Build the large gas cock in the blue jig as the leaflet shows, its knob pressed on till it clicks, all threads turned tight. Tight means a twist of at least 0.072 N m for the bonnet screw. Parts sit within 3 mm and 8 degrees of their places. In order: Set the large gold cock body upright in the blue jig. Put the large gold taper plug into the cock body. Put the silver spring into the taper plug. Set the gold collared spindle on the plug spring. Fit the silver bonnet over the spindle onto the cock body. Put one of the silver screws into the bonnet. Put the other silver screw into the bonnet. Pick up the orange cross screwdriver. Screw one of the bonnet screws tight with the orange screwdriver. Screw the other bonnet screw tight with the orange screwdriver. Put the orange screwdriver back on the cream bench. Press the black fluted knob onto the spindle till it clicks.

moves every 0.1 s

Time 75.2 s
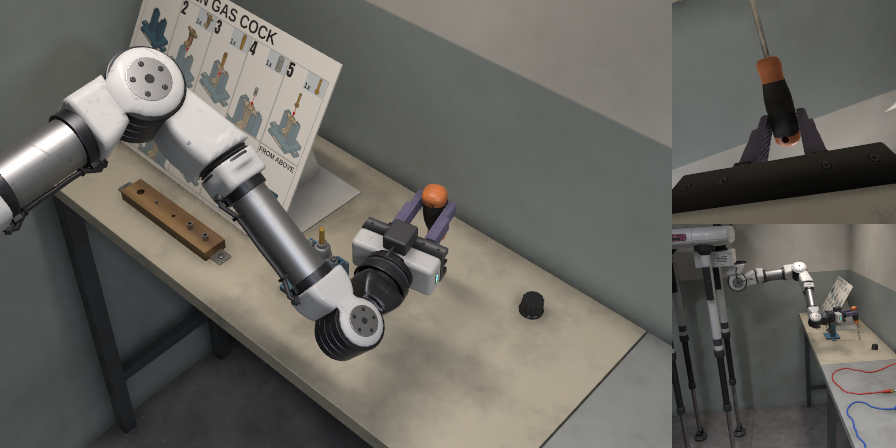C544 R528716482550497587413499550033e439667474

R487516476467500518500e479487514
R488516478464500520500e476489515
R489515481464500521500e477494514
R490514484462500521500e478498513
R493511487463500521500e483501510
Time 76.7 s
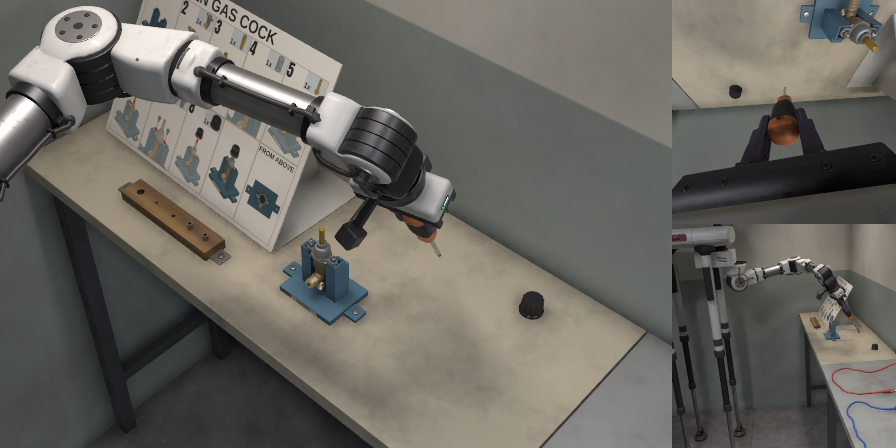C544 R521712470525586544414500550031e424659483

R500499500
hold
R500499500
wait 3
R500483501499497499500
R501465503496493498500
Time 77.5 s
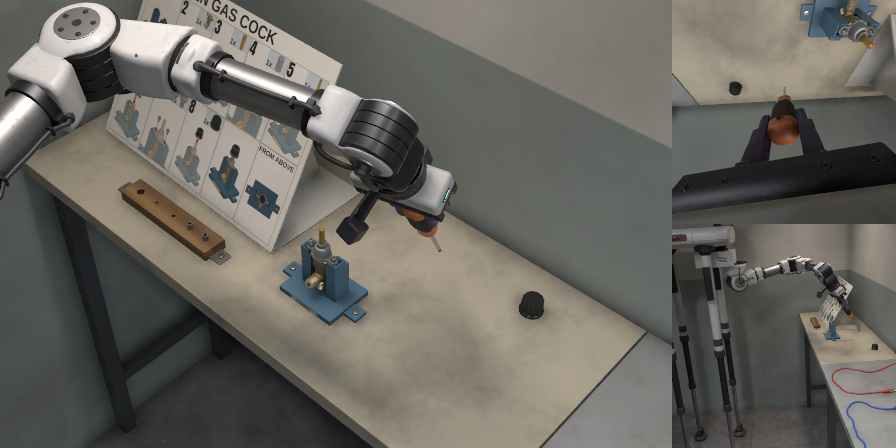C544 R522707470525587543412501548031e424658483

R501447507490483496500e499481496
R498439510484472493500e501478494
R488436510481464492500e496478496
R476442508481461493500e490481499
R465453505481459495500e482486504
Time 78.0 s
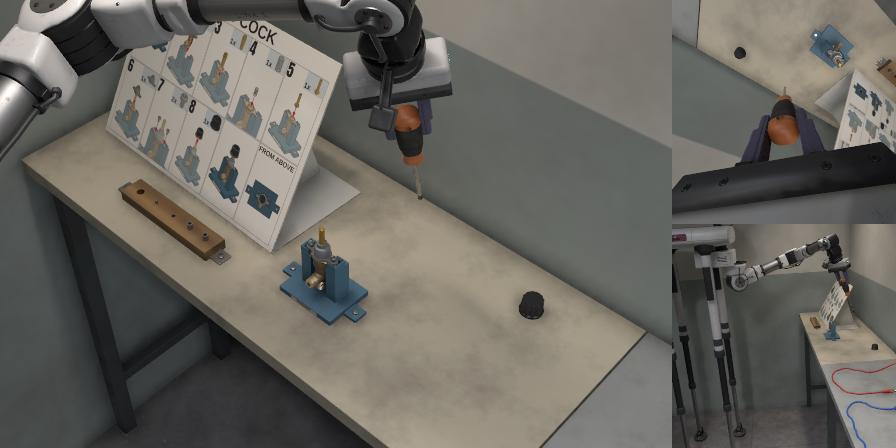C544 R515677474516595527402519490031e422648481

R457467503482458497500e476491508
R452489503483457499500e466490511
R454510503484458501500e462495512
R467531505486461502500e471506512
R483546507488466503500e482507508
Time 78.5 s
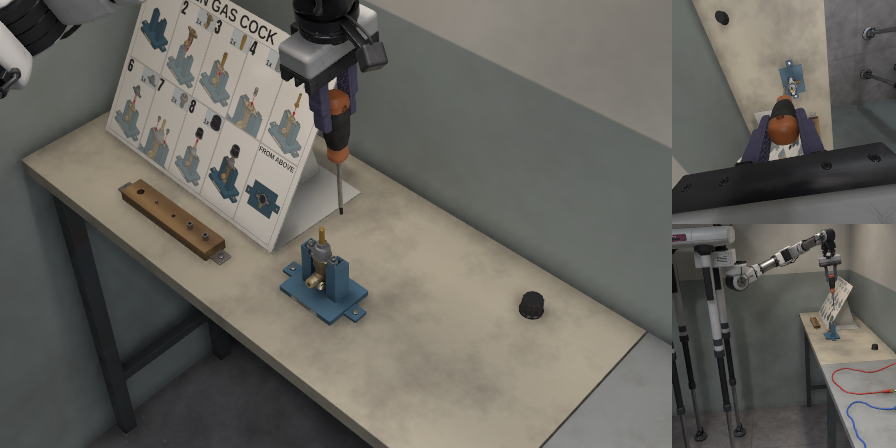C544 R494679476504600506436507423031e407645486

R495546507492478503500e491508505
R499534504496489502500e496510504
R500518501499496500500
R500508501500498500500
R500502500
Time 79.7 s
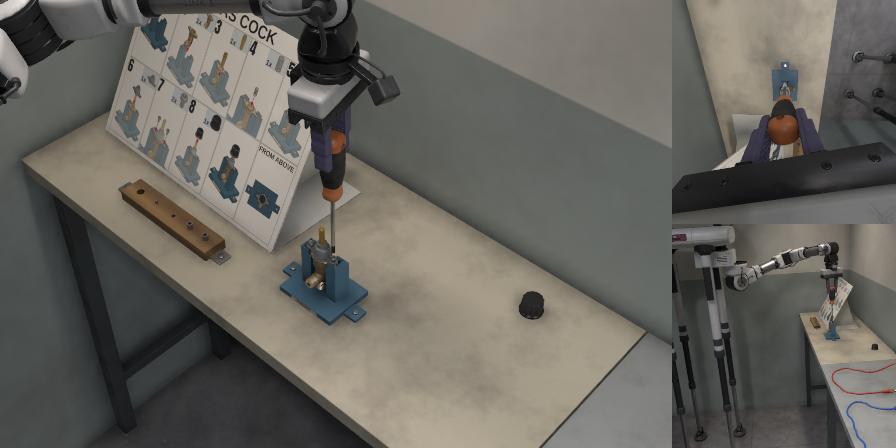C544 R494694478502600501449502414031e404650488

R500509500500504500500
R500506500500525500500
R500505501500547500500e501509502
R500506501500558500500e501510502
R500506501500560500500e501510502
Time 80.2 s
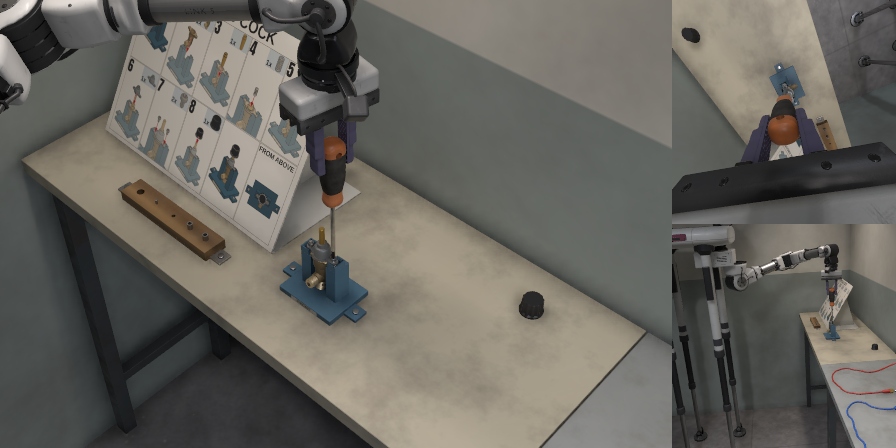C544 R494696478502600500417502444031e405654489

R501506500501561500500e502512502
R501506500501561500500e502512502
R501506501501561500500e501513502
R501507501500561499500e500510502
R501506501500561499500e498498500
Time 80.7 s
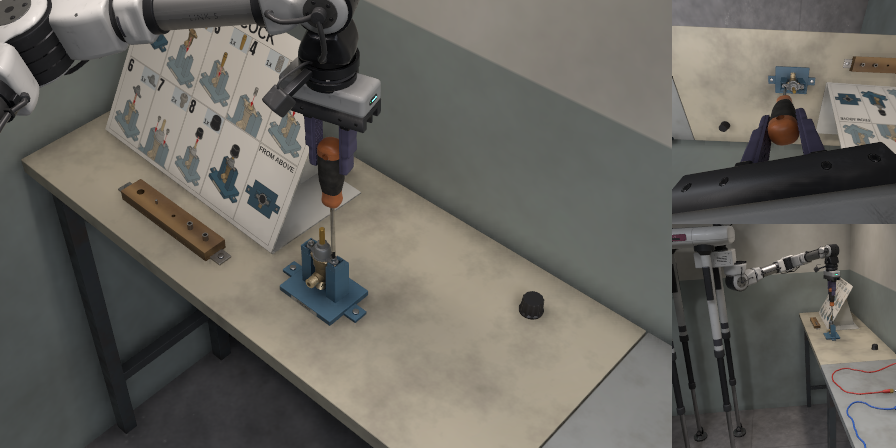C544 R494696478501600499412501547031e406658490

R501506500500562499500e500495499
R501506500500562499500e502502500
R502506500500561499500e503508501
R501506500500561499500e501499500
R501506500500561499500e498497500
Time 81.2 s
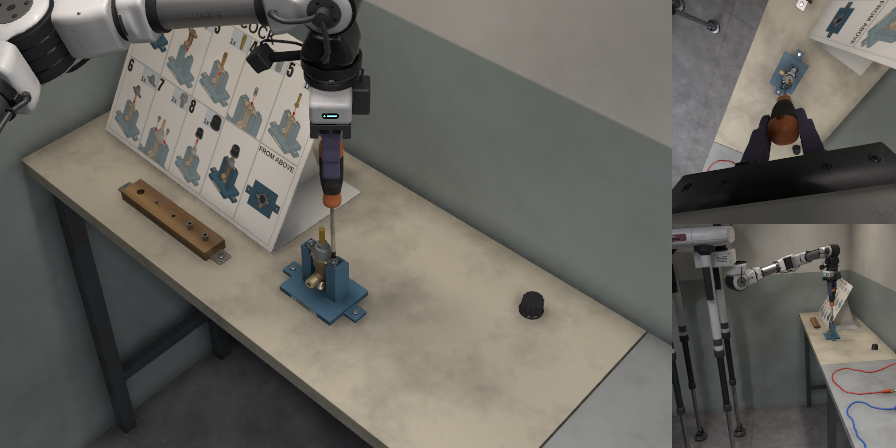C544 R494696478499600499502501600031e407657489

R501506500500561499500e498503501
R502506500499561500500e501508501
R502507500499561500500e499504501
R501507500499561500500e497497500
R500507500499562499500e497500501
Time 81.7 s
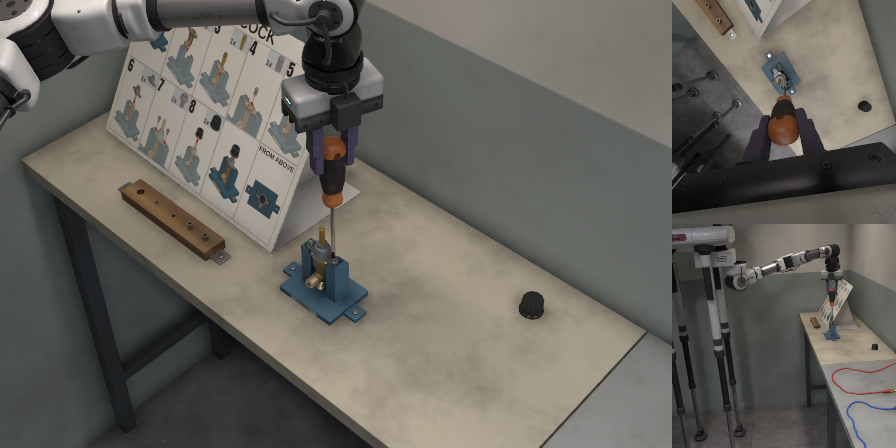C544 R494696478499600501594501534031e407655489

R501507500499562500500e497508502
R501507500499561500500e501510502
R501507500499561500500e500511502
R500507500499561500500e497501501
R500507500500561500500e495498501
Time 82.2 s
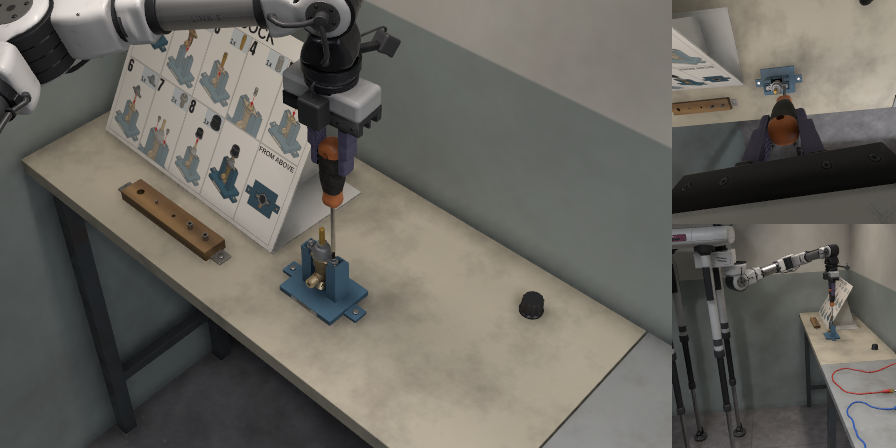C544 R494696478500600502573501432031e407657489

R500507500500561500500e498501501
R501507500500557501500e499509502
R501507500500537501500e501507501
R500507500499515500500
R500507501499503500500
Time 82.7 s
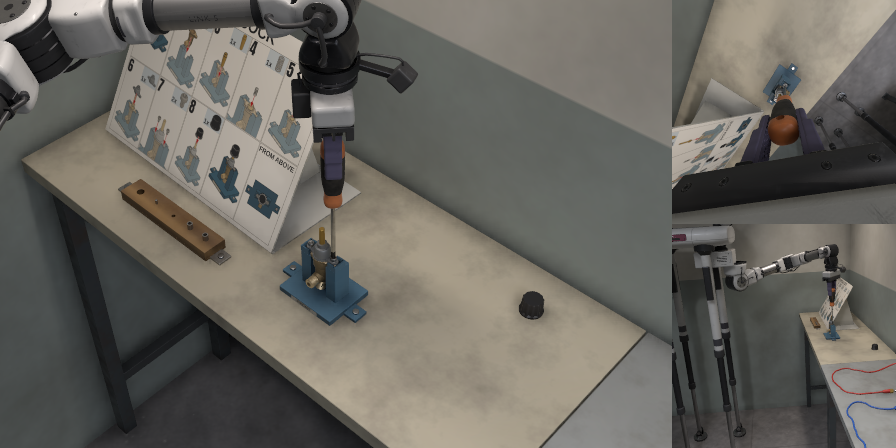C544 R494696478501600502506502400031e406657490

hold
hold
R501503500
R500499500500496500500
R500498500500476500500e500494499
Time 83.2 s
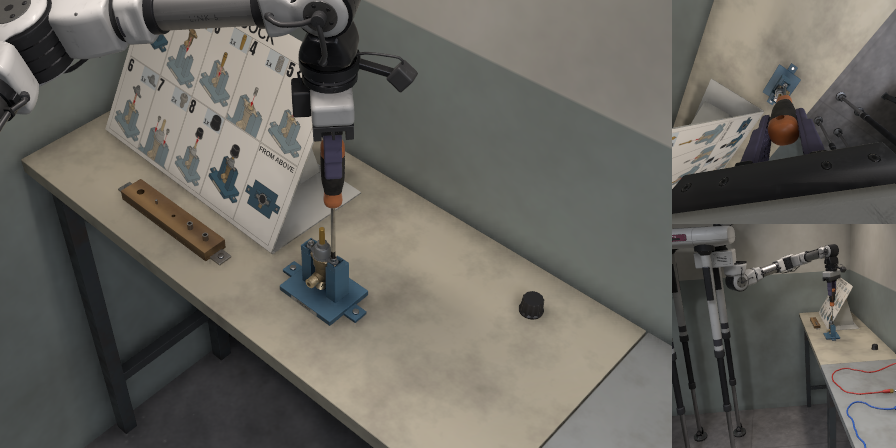C544 R494696478501600501508501400031e406657490

R500498500500453500500
R500498500500442500500e501490498
R500499499499440500500e500490498
R500499500499439500500e501488497
R500500500500439500500
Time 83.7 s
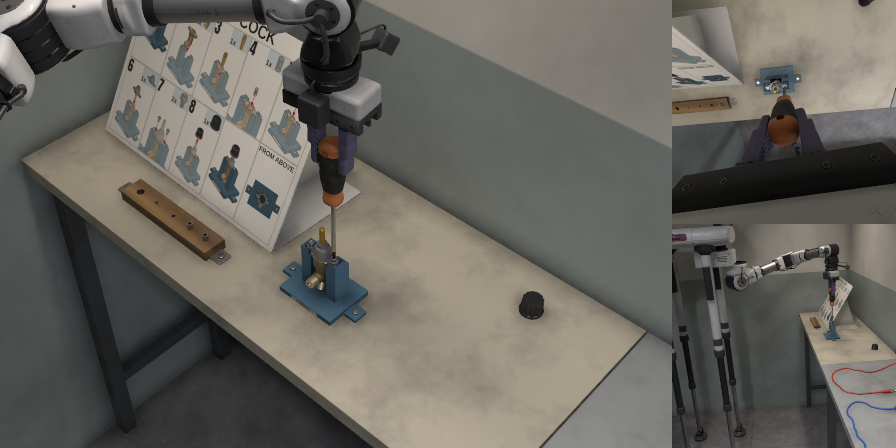C544 R494695478500600501587501450031e406653489

R500500500500440501500e500490497
R500500500499440500500
R500500500499439500500e498488497
R500500500500439500500
R500500500500440500500e498488497
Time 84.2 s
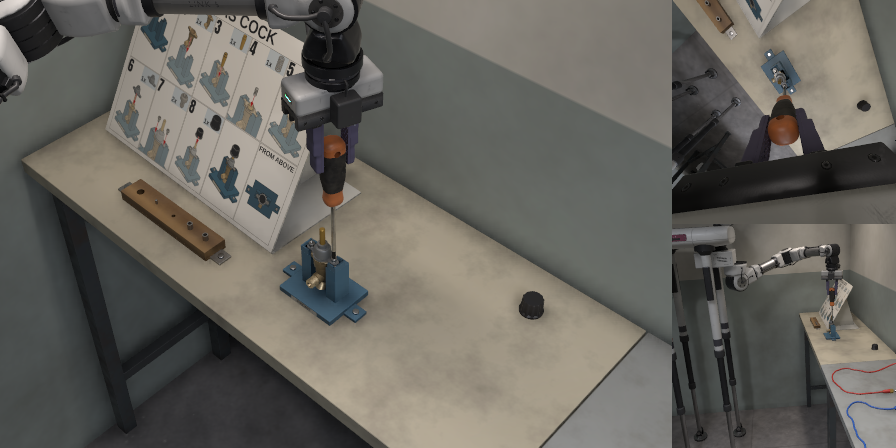C544 R494695478499600500589501545031e405647487

R500500500499440500500e497488497
R500500500499439500500e497486496
R500500500500439500500e498497499
R500500500500439500500
R500500500499439500500
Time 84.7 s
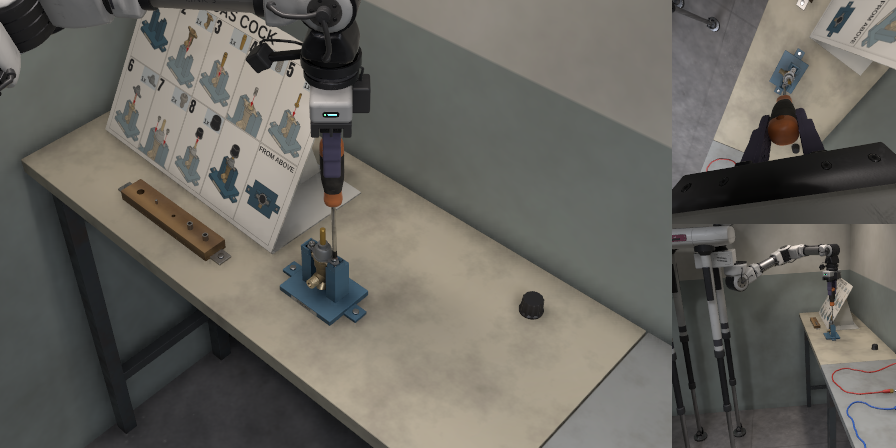C544 R494695478500600499490501599031e404644486

R500500500499439500500e500501501
R500500500500440500500
R500500500500440500500e499503502
R500500500500439500500
R500500500500439500500
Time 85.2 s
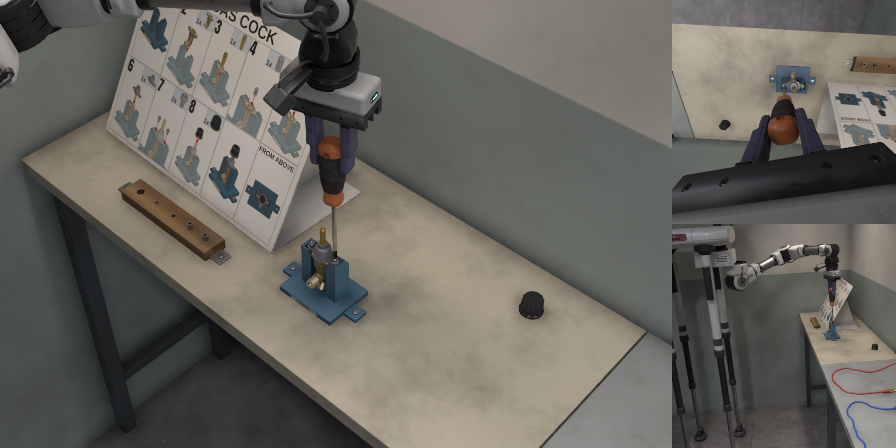C544 R494695478502600499407502536031e403644487

R500500500500443500500e500504501
R500503500500464500500
R500506500500490500500
R500505500500522500500
R500505500501547500500
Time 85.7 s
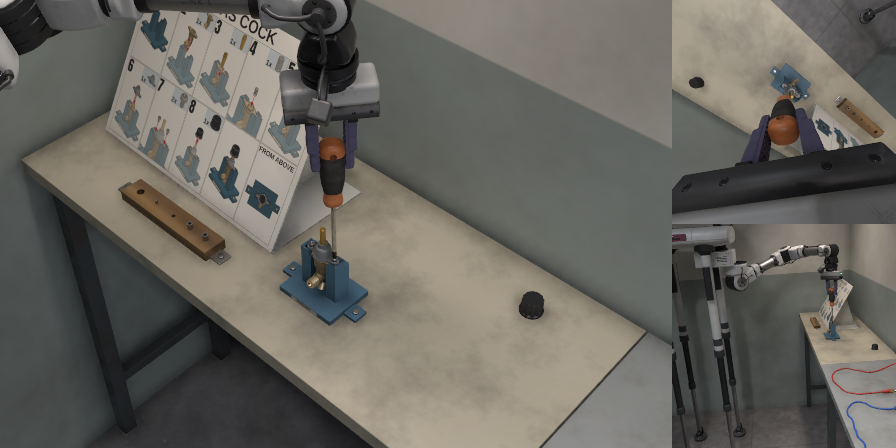C544 R494696478502600500400502496031e403646487

R500505501500559500500e503514504
R500505501500561500500e501507502
R500505501500562500500e502505501
R501505500501562500500e502510502
R501505500500562500500e504512502
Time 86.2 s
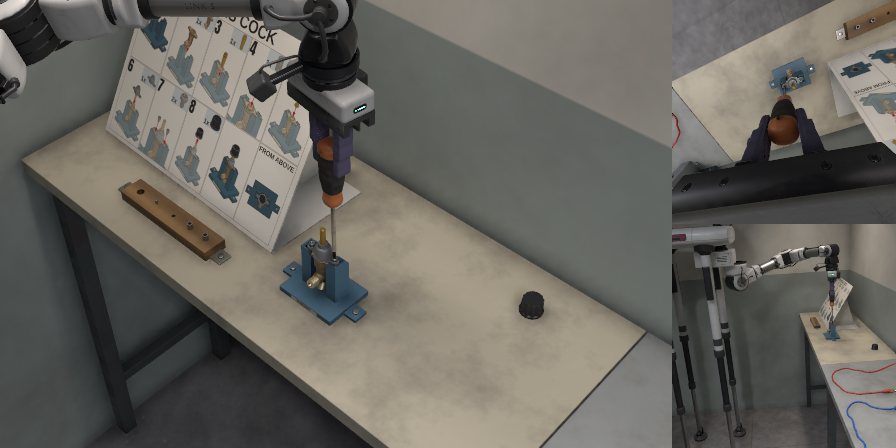C544 R494696478501600499448501586031e405650489

R501505500500562500500e504512502
R501504500500562500500e503512502
R500504500500562500500e503511502
R500504500500562500500e502511502
R500504500500562500500e502511502
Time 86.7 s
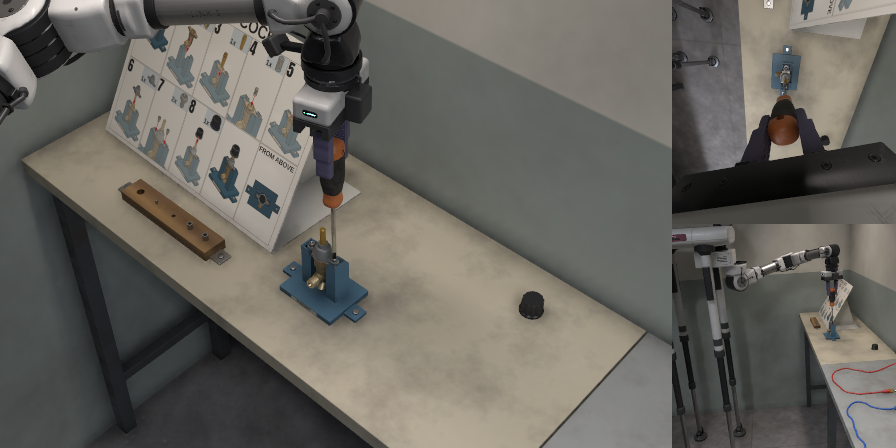C544 R494696478499600500553500585031e406655489

R501504500500562500500e503509501
R501504500500562500500e499499500
R500504500500562500500e498496500
R500504500500562500500e500499500
R500504500500562501500e501507501
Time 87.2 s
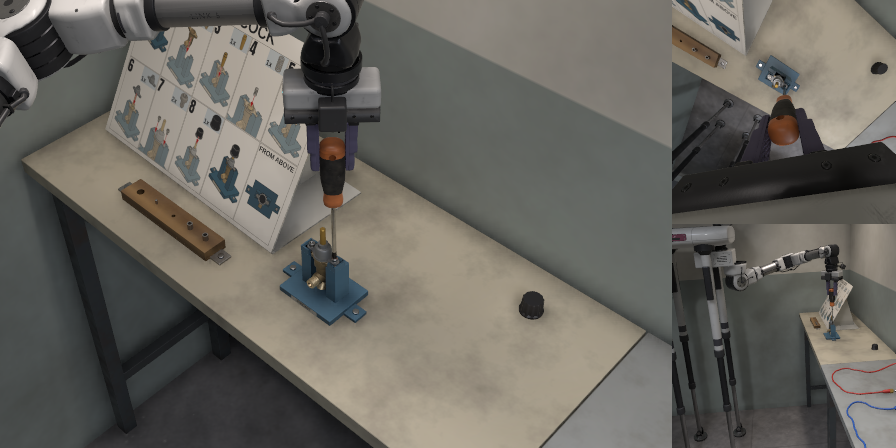C544 R494696478500600502600500492031e406656489

R500504500500562501500e500511502
R500504500500562501500e499503501
R500504500500562501500e496495500
R500504500500562501500e497497500
R500504500500558501500e499504501
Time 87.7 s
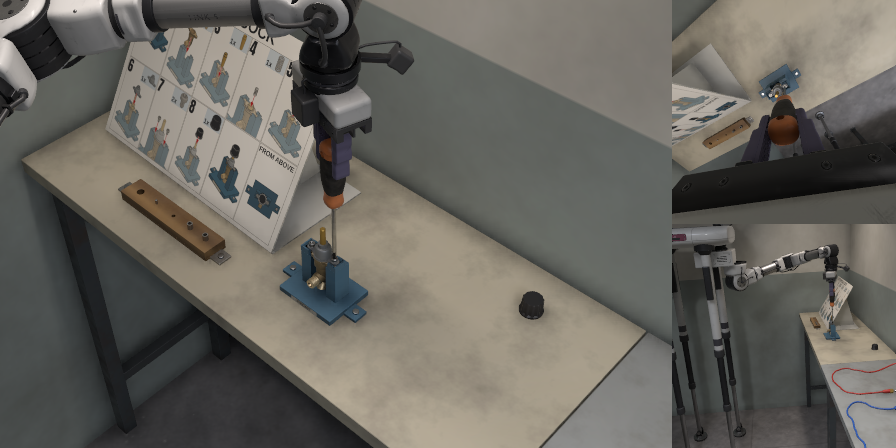C544 R494696478501600502538502407031e406656490

R500504500500538501500e500506501
hold
hold
hold
R500501501
R500498501499497501500
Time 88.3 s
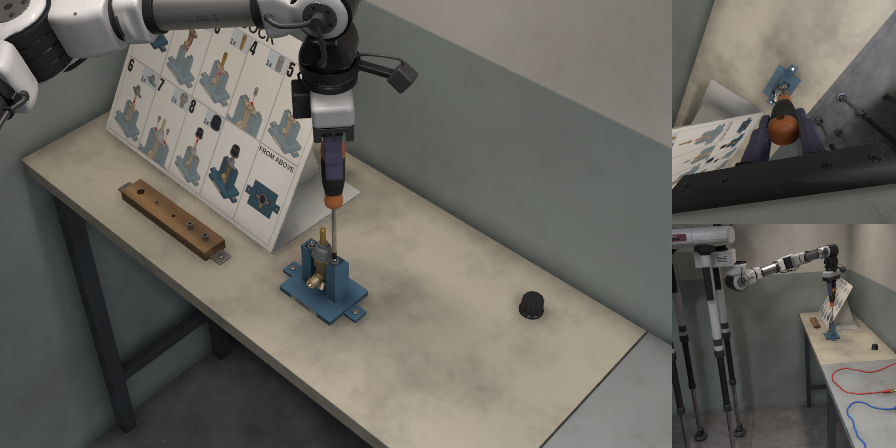C544 R494696478501600502506502400031e406657490

R500498500499477500500
R499498500500454500500e501490498
R500499500500442500500
R500500500500440500500e499489498
R500501500500439500500
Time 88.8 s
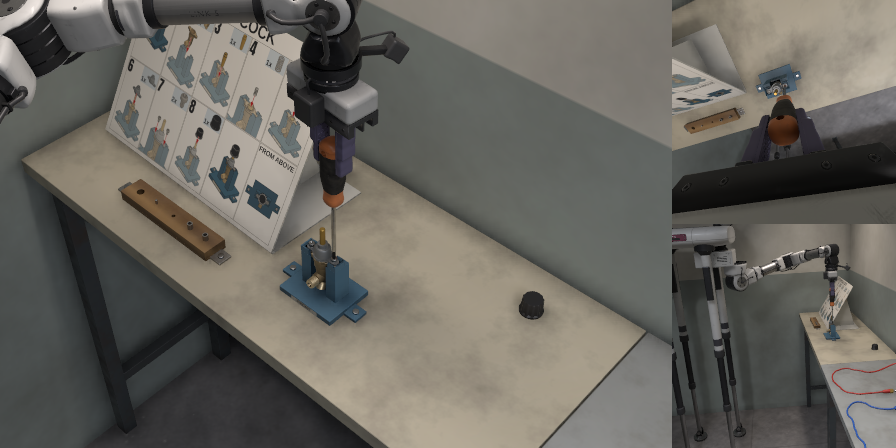C544 R494695478500600501566501425031e406654489

R500499500500439500500e499488497
R500499500499439500500
R500499500499440500500e499488497
R500500500499440500500
R500500500500439500500e499486496
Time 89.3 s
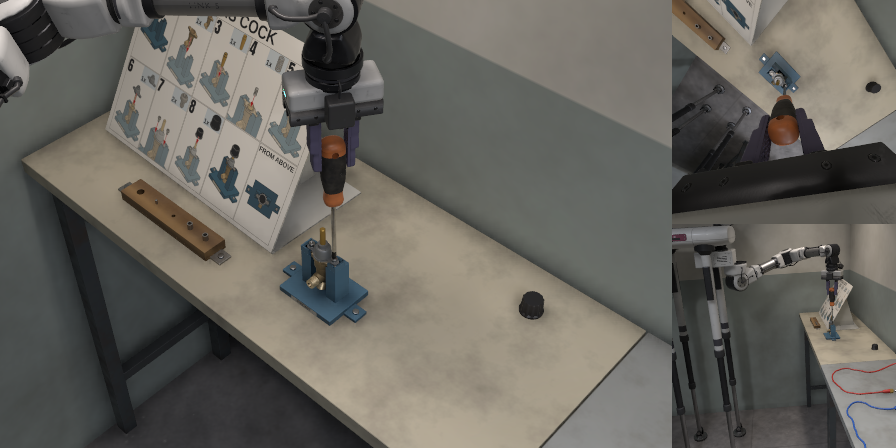C544 R494695478499600500594501534031e405648488

R500500500500439500500
R500500500499439500500e498486496
R500500500499439500500e498493498
R500500500499439500500e499499500
R500500500500440500500
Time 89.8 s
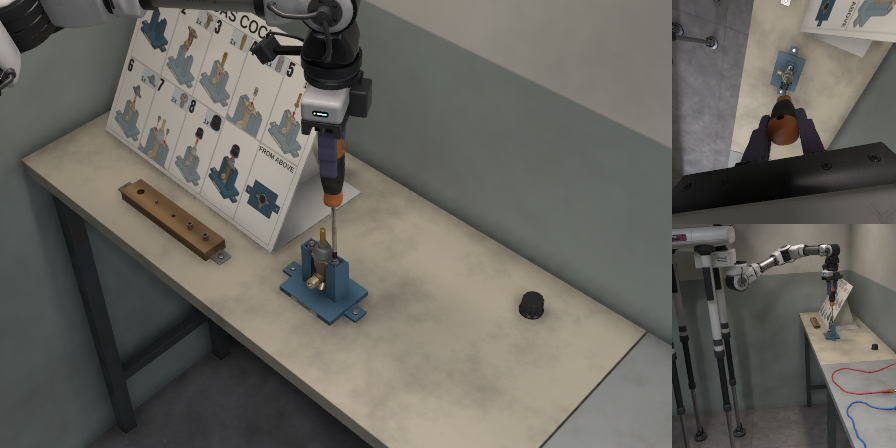C544 R494696478500600499511501599031e404644486

R500500500499440500500e498500501
R500500500499439500500e498502501
R500500500500439500500
R500500500500439500500e499502501
R499500500500440500500
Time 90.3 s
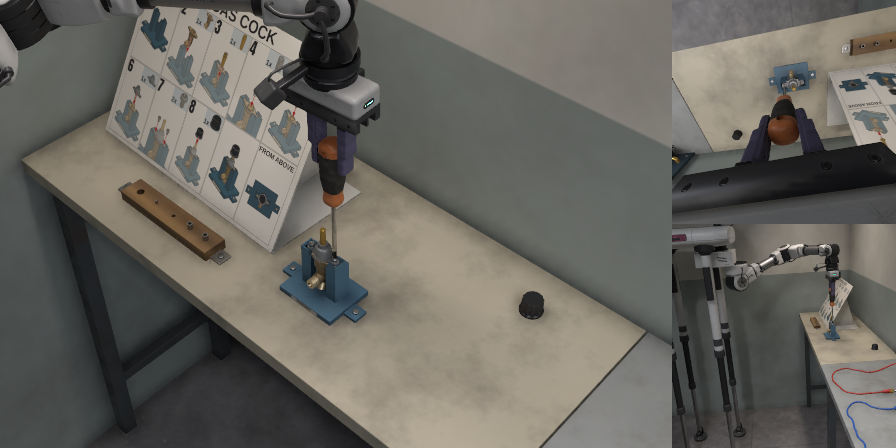C544 R494695478501600499423501564031e404643486

R499500500499440500500e499504502
R500500500500443500500
R500502500500463500500
R500504500500490500500
R500504501500522500500
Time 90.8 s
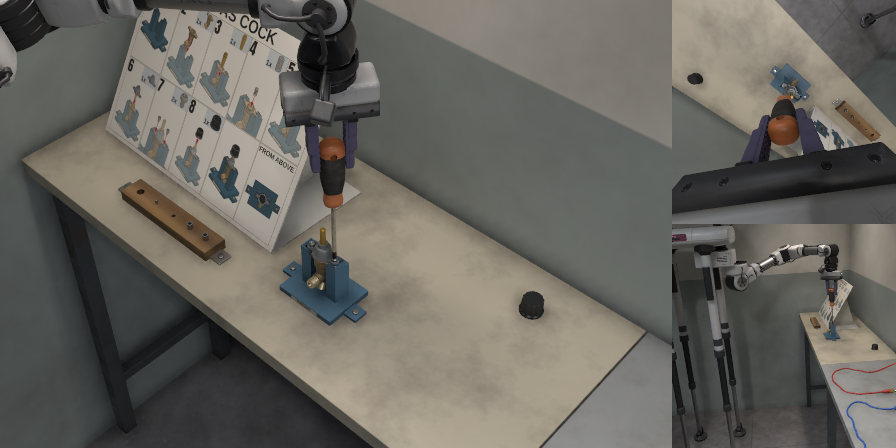C544 R494696478502600500401502485031e403644487

R500503501500547500500
R500503501501559500500e504515504
R501503500501561500500e503509502
R501503500501561500500e503506501
R501503500500562500500e504507501
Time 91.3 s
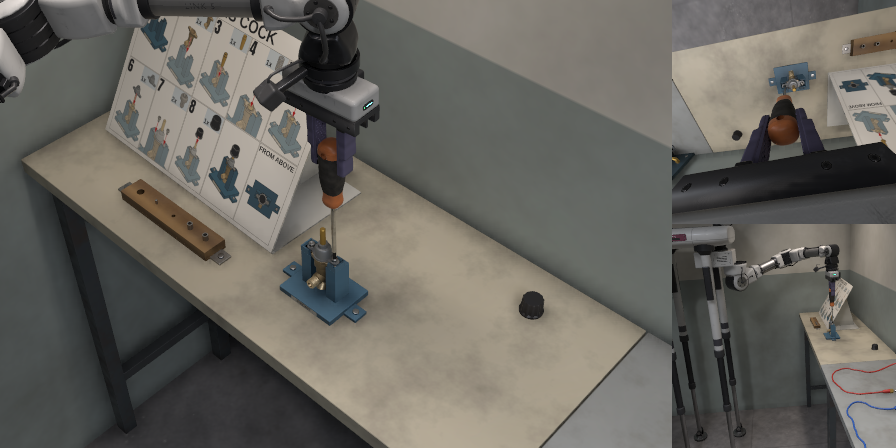C544 R494696478501600499431501572031e404649488

R500503500500562500500
R500503500500562500500e503511502
R500503500500562500500
R501503500500562500500e503511502
R501503500500562500500
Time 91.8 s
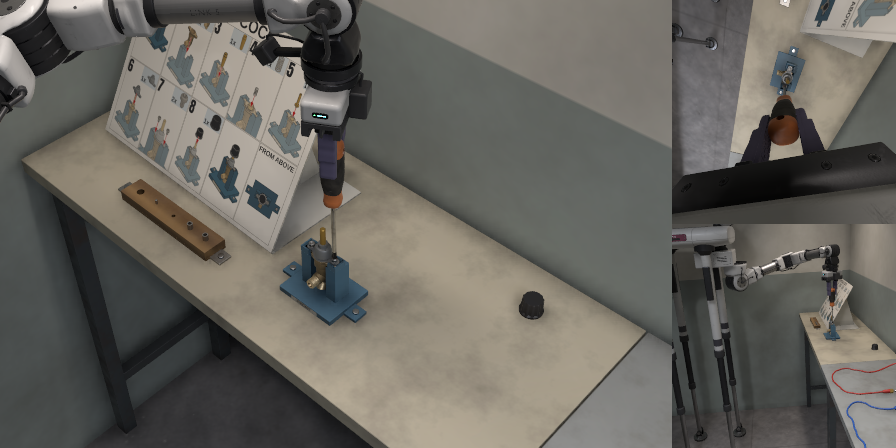C544 R494696478499600500533501594031e406654489

R501503500500562500500e504509501
R500503499500562500500
R500503499499562500500e499500500
R500503500499562500500e498493499
R500503500499562500500
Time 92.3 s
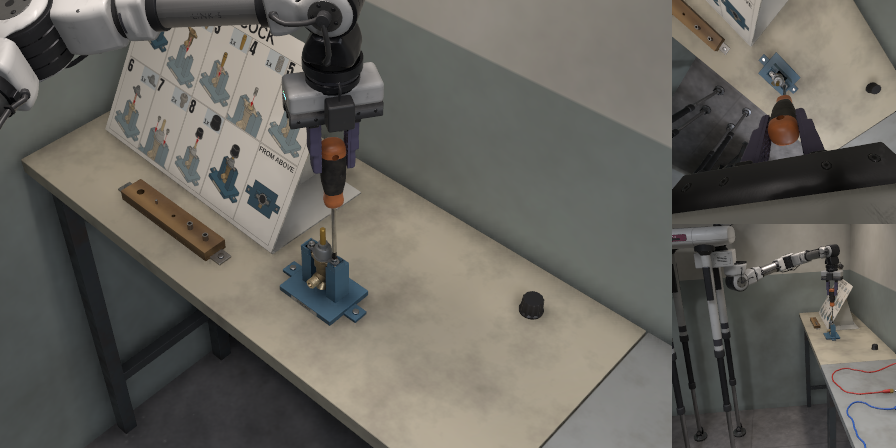C544 R494696478499600501599500513031e406655489

R500503499500562500500e501505501
R500503499500561500500
R500503500500561500500e501505501
R500503500500562501500e498497500
R500503500500562501500e497495500
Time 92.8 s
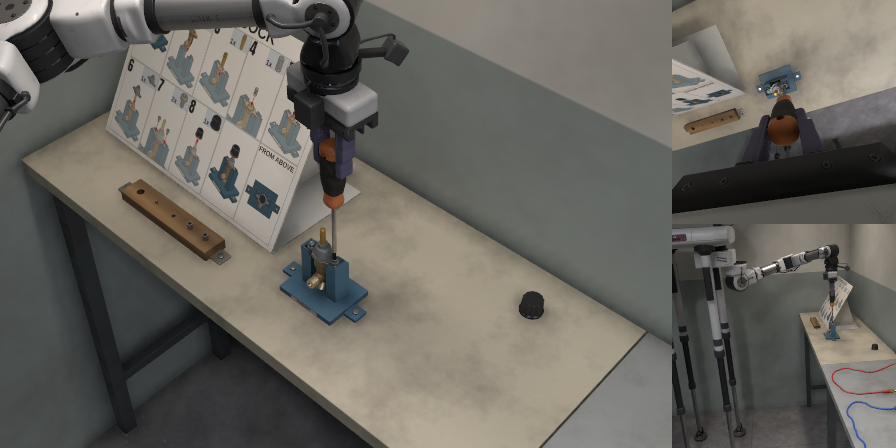C544 R494696478501600502566501425031e406657489

R499503500500558500500
R499503500500538501500
hold
R500503500500503501500
hold
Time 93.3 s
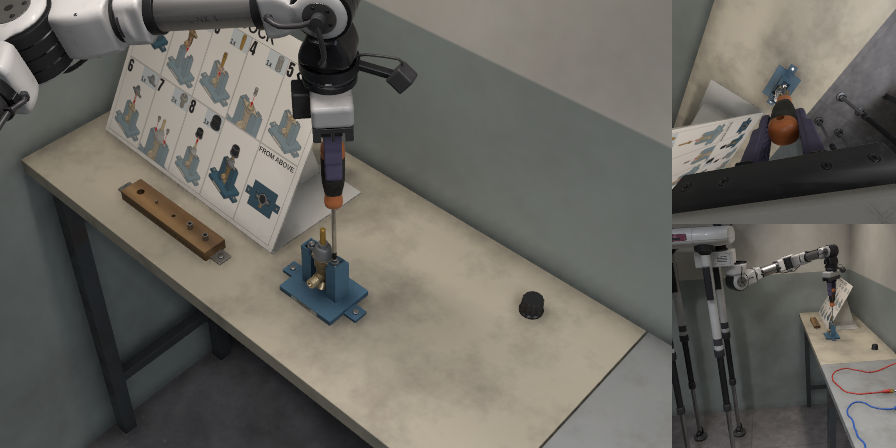C544 R494696478502600502506502400031e406658490

hold
R500500500
R500498500500497501500e500496499
R500498500499476501500e500492498
R500498500499453500500
R500499500500442500500e500490498
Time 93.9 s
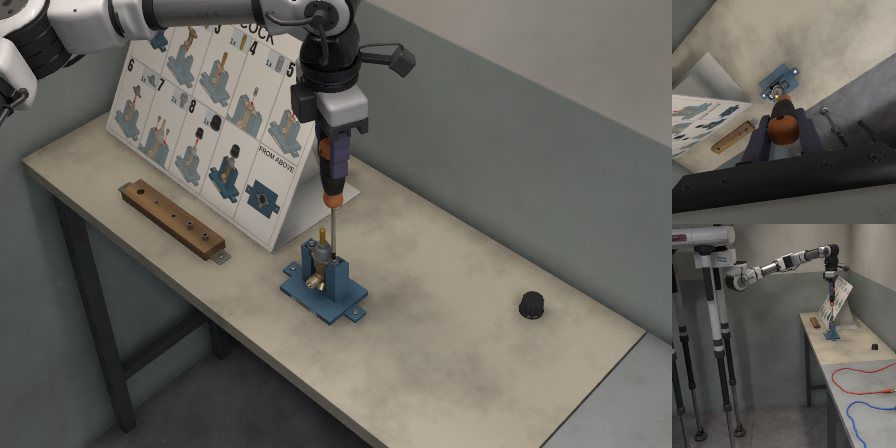C544 R494696478501600501548501412031e406656489

R500500500500440501500
R500500500500440501500e500488497
R500500500500440500500
R500499500500439500500e498488497
R500499500500439500500
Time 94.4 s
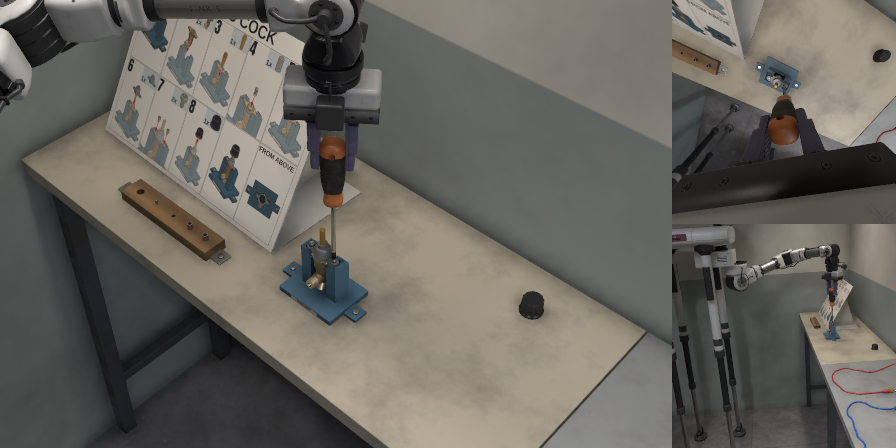C544 R494696478499600501600501503031e406650488

R500499500500439500500e498488497
R500500500499439500500e497488497
R500500501499439500500
R499500501500440500500e497487496
R500500500500440500500
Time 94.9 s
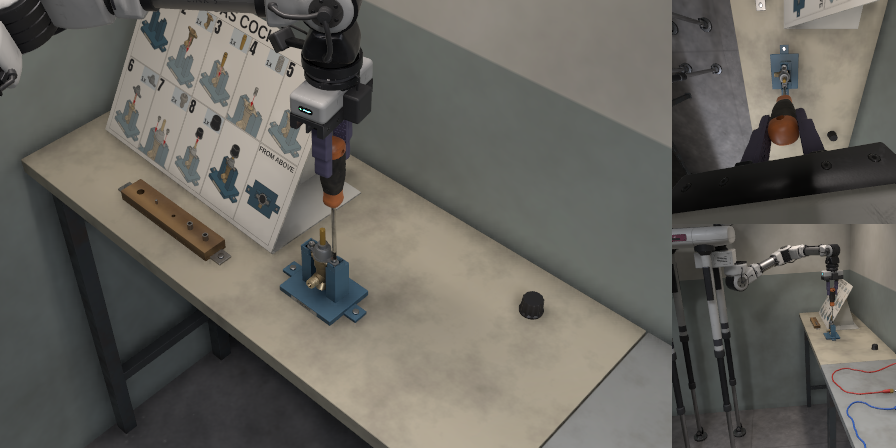C544 R494696478499600499544501590031e405644486

R500499500500439500500e498499500
R500500500500439500500
R500500500499439500500e499504502
R500500500500439500500
R500500500500440500500e498502501
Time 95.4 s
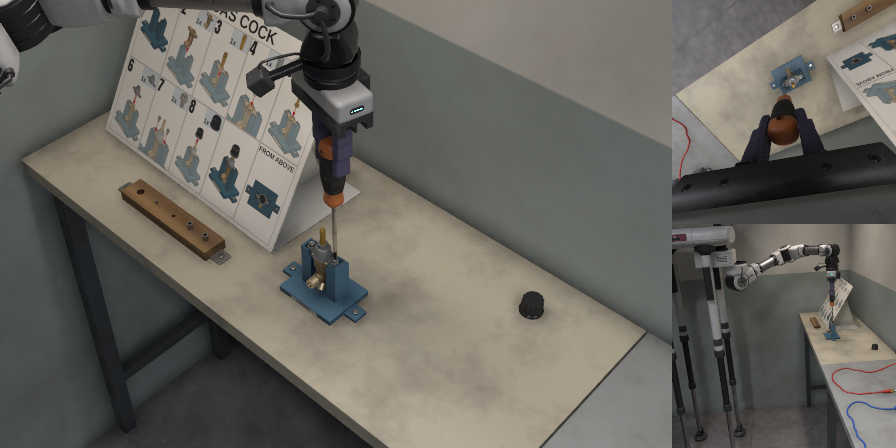C544 R494696478501600499439501579031e404644487

R499500501500440500500e500502501
R500500500499439500500
R500500500500439500500e499502501
R500500500500443500500
R500503500500464500500
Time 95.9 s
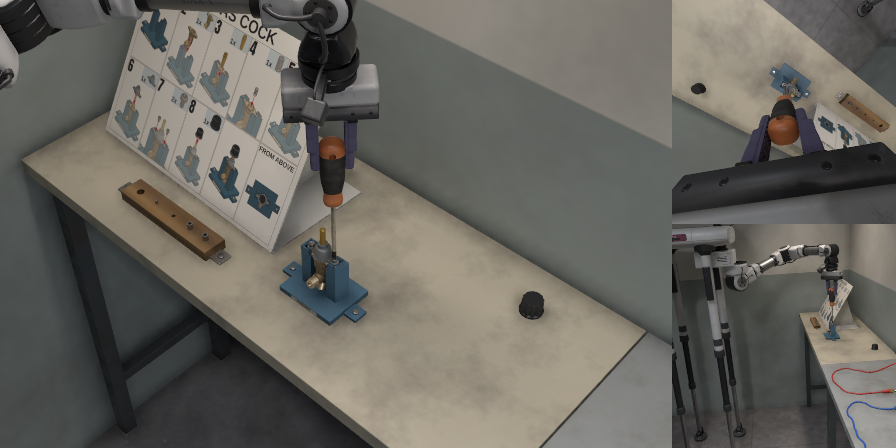C544 R494696478502600500401502488031e403644487

R500504500500490500500
R500504500500522500500
R500503501501547500500e500512504
R500503501501559500500
R500503501501561500500e502509502
